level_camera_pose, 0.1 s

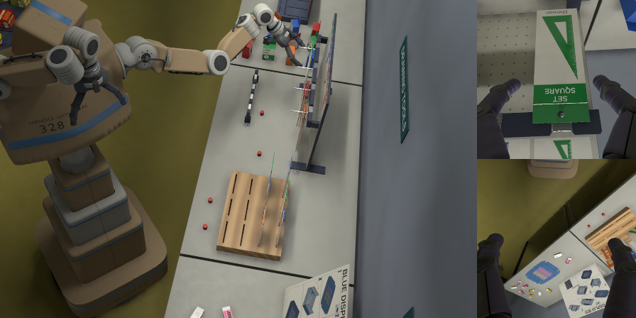R -304 1192 979, 5 100 -8, 84 0 55, 126, tips 0 -74 146, 0 74 147. L 349 1499 1559, 70 71 -11, 16 -1 99, 91, tips 0 54 146, 0 -53 146. Base. Camera 1729, 6 82 57, 100 -7 0
R424798495505600492584500555126t500500500i500500500 L587875640570571489516499599091t500500500i500500500 B500500500

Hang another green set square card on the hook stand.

L578875633570571489516499599091
